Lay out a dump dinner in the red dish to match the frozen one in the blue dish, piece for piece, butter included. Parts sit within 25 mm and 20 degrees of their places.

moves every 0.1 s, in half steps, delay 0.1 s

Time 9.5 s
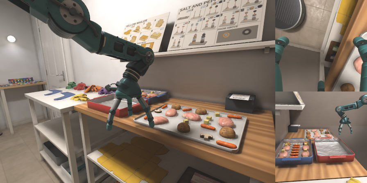C511 R490549376500600500584500554148t500416653i573542653m427542653e456466349

hold
R503504505503514497500t500506500i495497500m505497500
R509510511505534494500t500512500i490494500m510494500
R513510516509554492500t500511500i490494500m510494500
R511502520512568492500t500509500i491495500m509495500
R506490518515574495500t500506500i491495500m509495500
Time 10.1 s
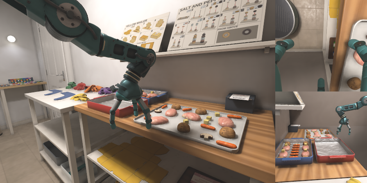C511 R492551379505600504596494527128t500428653i562536653m438536653e455469347

R500476513518572497500t500505500i491495500m509495500
R490466505521568497500t500505500i491495500m509495500
R484456500525566495500t500507500i491495500m509495500
R478446495528564495500t500508500i491495500m509495500
R472436489529562494500t500508500i490494500m510494500
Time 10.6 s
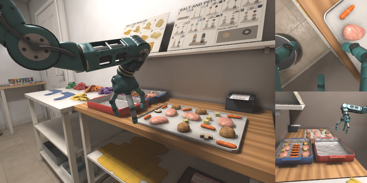C511 R491542382516597517592492461101t500438653i549528653m451528653e443487333

R466430487531560492500t500508500i490494500m510494500
R465428486533556492500t500508500i496498500m504498500
R468434485532550493500t500508500i496498500m504498500
R476448488526540494500t500509500
R485464493517528496500t500505499i491495498m509495498
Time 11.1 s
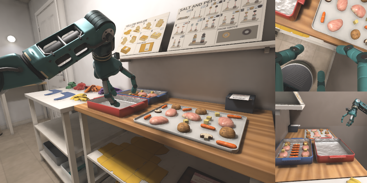C511 R482523378533589531560505420077t500450653i540523653m461523653e422500319

R493482496507514498500t500501500i499499500m501499500
R500496500t500503499i498499499m502499499
Rt500503500i503502500m497502500
Ri502501500m498501500
hold
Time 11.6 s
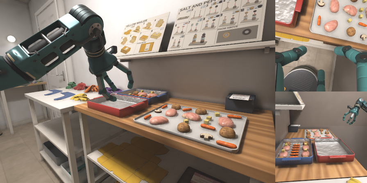C511 R481520378538587532553509416069t500456652i536521652m464521652e417502316

hold
B504500499
B513500498
B524500496
R507504504500500500500 B535500494
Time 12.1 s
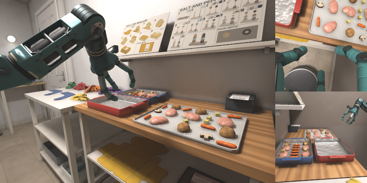C511 R485519379538587533553509415070t500457652i537522652m463522652e421502319

B545500491
B553499490
B559499489
B563499490
B566499490
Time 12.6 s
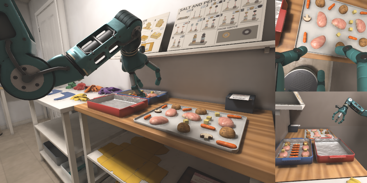C511 R510520390539587531550509414070t500457652i537522652m463522652e441502329

B567499489
B566499490
B563499490
B559500490
B552500491
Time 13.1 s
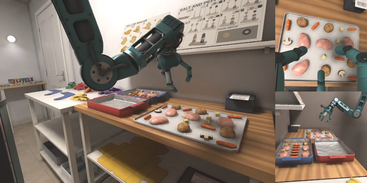C511 R545520403540587529546509412070t500457652i537522652m463522652e472502346

B545500492
B536500493
B526500495
B514500497
hold
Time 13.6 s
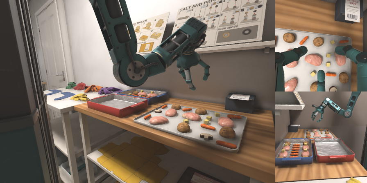C511 R565520410541587528544509411070t500457652i537522652m463522652e493502355

R492496497
hold
hold
hold
hold
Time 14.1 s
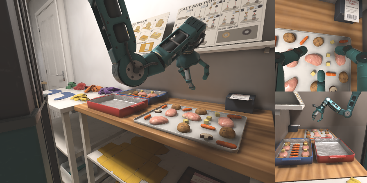C511 R564520410541586529544509411070t500457652i537522652m463522652e494502356

hold
hold
hold
hold
E506500
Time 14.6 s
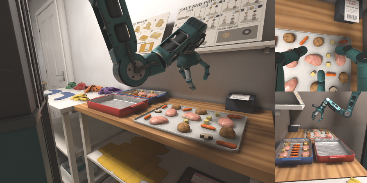C511 R564520410541587529544509411070t500457652i537522652m463522652e494502356

E526502
E553504
E573505
E572505
E550503
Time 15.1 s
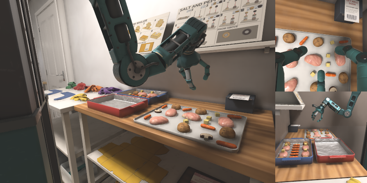C511 R564520410541587529544509411070t500457652i537522652m463522652e494502356

hold
hold
hold
hold
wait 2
R500510490499512508500t500503500i498499500m502499500
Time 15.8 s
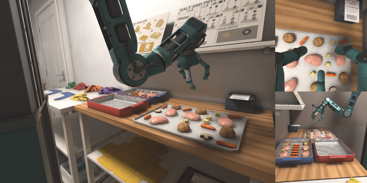C511 R564520410541587529544509411070t500457652i537522652m463522652e494502356

R501522477499526516500t500508500i493496500m507496500
R502534464499540523500t500512500i490494500m510494500
R502542454498550528500t500512500i490494500m510494500
R501546450498554531500t500503499i496498499m504498499
R501548450499556530500t500514495i483490493m517490493
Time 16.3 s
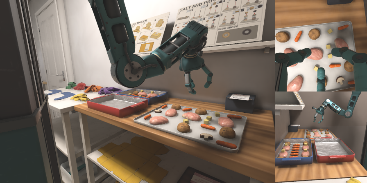C511 R564528401531594515511513401046t500470652i528516652m472516652e491502354

R501550450500558527500t500502500i497498500m503498500
R501548450498558526500t500507498i491495497m509495497
R501548450497558524500t500516493i481489490m519489490
R501546450498558521500t500497502i504502503m496502503
R502542454497554517500
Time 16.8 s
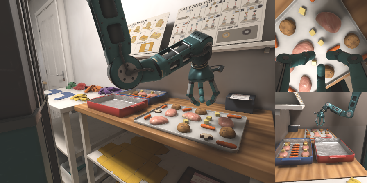C511 R564540388512599504460509409018t500481648i514508647m486508647e489503352

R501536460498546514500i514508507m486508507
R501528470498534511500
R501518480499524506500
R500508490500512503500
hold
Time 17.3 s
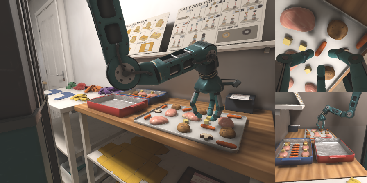C511 R564549379501600500428501430038t500473653i523513653m477513653e488503351

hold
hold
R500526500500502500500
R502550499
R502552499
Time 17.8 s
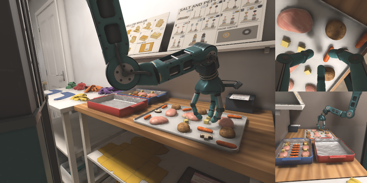C511 R564551378500600500427500432038t500472653i524514653m476514653e488503351

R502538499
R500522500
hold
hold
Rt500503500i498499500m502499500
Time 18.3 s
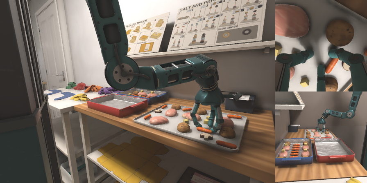C511 R564560378500600500427500432038t500473653i523514652m476514652e487503351

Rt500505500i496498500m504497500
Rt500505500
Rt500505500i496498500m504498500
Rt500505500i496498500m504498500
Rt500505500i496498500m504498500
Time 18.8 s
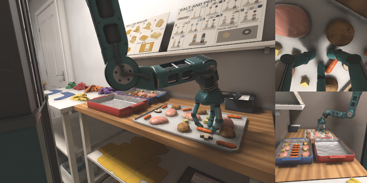C511 R564560378500600500427500432027t500479653i520511652m481511652e487503351

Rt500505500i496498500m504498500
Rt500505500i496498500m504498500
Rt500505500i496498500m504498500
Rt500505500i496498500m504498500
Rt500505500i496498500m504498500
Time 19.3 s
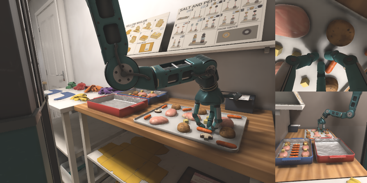C511 R564560378500600501427501432014t500486653i514508652m486508652e487503351

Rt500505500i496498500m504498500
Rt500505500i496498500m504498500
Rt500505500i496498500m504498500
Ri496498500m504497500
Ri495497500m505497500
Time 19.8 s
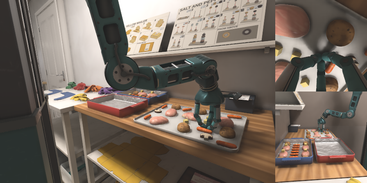C511 R564560378500600501427501432002t500493653i509505653m491505653e487503351

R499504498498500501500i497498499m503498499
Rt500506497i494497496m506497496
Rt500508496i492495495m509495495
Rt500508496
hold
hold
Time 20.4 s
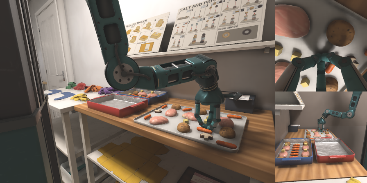C511 R565560378500600500427500432000t500494653i507504653m493504653e487503351

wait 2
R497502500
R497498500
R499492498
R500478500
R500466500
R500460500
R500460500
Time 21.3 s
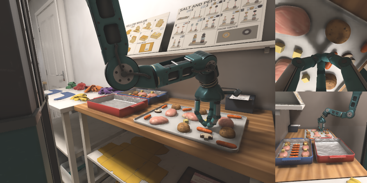C511 R564554378500600500427500432000t500494653i507504653m493504653e487503351

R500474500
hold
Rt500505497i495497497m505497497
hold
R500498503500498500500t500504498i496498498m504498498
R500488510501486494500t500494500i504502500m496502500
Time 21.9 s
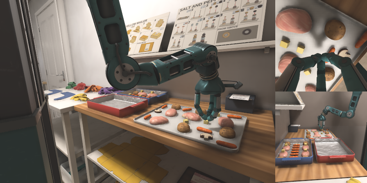C511 R564550378500600500427500432000t500493653i507504653m493504653e488503351

R501476519500470490500t500476501i519511501m480511501
R500464532500456486500t500467500i529517500m471517500
R500456544502446482500t500473499i526515500m474515499
R499452550502442479500t500484499m485509499
R500450552501442477500
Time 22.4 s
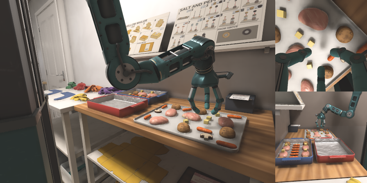C511 R564543385511599502451507413056t500463653i531518653m469518653e488503352

R501450553501442477500t500497500
R501450553502442474500
R501450553502444472500
R500454549502446472500
R500458544502452474500
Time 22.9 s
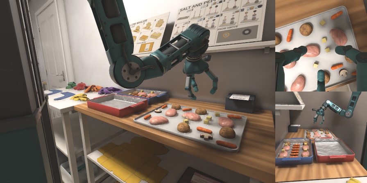C511 R565528401532593515511512401070t500456653i538522653m463521653e492502354

R501464539501460477500
R501474529502468482500
R501482519502478489500
R500490510501488494500
hold
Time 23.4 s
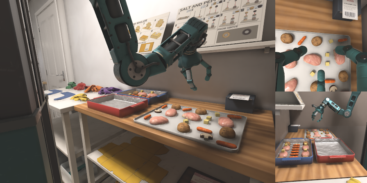C511 R565520410541587528542509410070t500456653i538522653m463521653e495501356

R500500500
hold
R499504496t500503500i497498500m503498500
R498518480496502508500t500509500i492496500m508496500
R494538457490504517500t500513500i489494500m511494500
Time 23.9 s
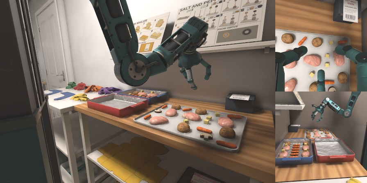C511 R565521408540588527543508410064t500460653i535520653m466520653e495501355

R492556437486508525500t500513500i489494500m511494500
R489568422482510530500t500503499i497498499m503498499
R490572416480510531500t500506498i492495497m508496497
R488570418480510531500t500503500i496498500m503498500
R490564426482510530500t500504499i496498499m504498499
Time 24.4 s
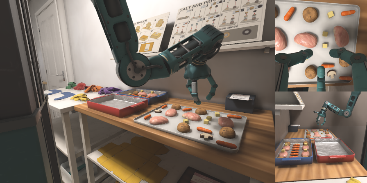C511 R562539387516598510533504406037t500473652i523513651m477513651e496501352

R492556437484508526500t500504499i495497499m505497499
R494544450489506520500t500501500i499500500m500500501
R495530465492506513500t500502500i496498499m503498499
R496514481t500498501i502501501m497502501
R498504494t500498501i502501501
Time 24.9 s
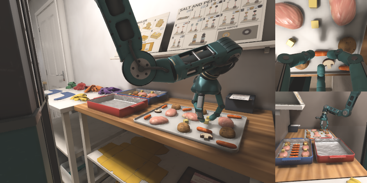C511 R560550375500600501528500404030t500476651i520512651m480512651e499500351

hold
hold
R502526499
R503550498498500501500
R502550499
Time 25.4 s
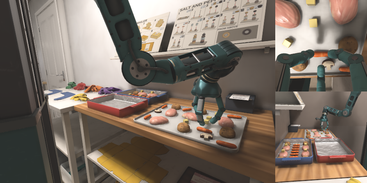C511 R560553375500600500527500404036t500474652i522513652m477513652e499500351

R501536502
R500520500
hold
R500502500
R500502500t500503500i498499500m501499500
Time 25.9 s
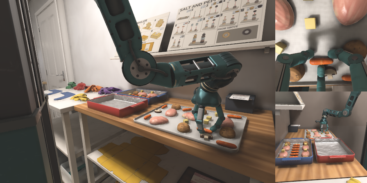C511 R560560375500600500528500404036t500474652i522513652m477513652e499500351

Rt500505500i496498500m503498500
hold
R500502500500500500500t500505500i496498500m503498500
Rt500504500i496498500m503498500
Rt500504500i496498500m503498500
Rt500504500i496498500m503498500
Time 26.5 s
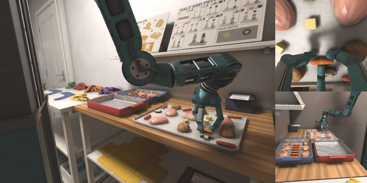C511 R560560375500600500528500404025t500480652i518510652m481511652e499500351

Rt500505500i496498500m499500500
Rt500501500i499500500m501500500
Rt500502499i496498498m506497498
Rt500503498i494497497m509495496
hold
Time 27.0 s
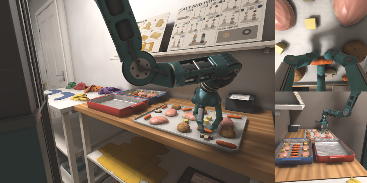C511 R560560375500600500528500404020t500484652i514508652m481511652e499500351

Rt500504498i494497497m508496497
hold
hold
hold
R500500500
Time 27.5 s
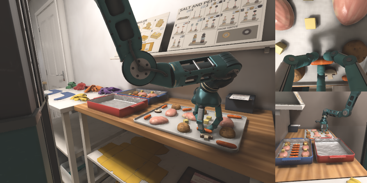C511 R560560375500600500528500404017t500485651i513507651m482510652e499500351

R500496500
R500490500
R500478500
R500468500
R500460500
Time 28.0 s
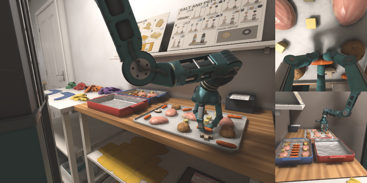C511 R560558375500600500528500404017t500485651i512507651m482510652e499500351

R500460500
R500474500
hold
hold
hold
